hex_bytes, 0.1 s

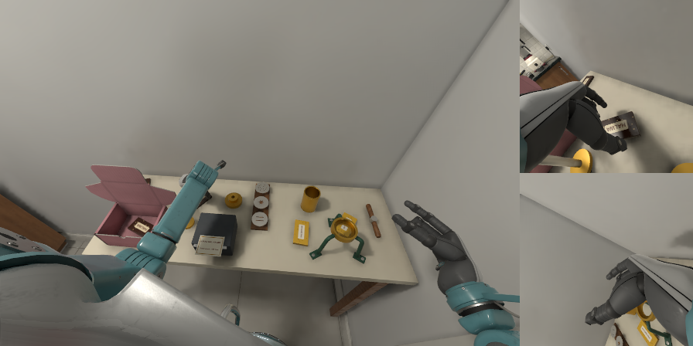R 289 351 221, -61 -13 78, 70 37 61, 51, tips 15 3 126, 15 94 126, 6 44 74. L -236 619 481, 7 98 16, 91 0 -42, 49, tips 15 -3 124, 15 -90 125, 6 -44 74. Base. Camera 1469, 0 73 69, 100 0 0

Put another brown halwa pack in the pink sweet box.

8008008008008008008C88038AA8147FD7678038048047D67FD7F48517F47F68369188017C67FF8008458008008007F2800800800
